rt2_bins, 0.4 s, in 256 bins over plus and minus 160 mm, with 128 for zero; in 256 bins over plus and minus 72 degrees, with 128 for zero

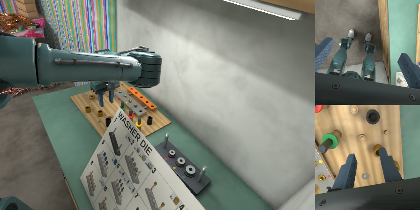R 380 -442 102, 0 -1 -100, -43 90 -1, 38. L 457 -15 438, 0 0 -100, 0 -100 0, 110. Base. Camera -308 -421 637, 74 -28 -62, -26 -96 12

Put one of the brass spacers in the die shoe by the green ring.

0 141 149 104 128 128 128 168 128 128 128 128 128 128 0 128 128 128
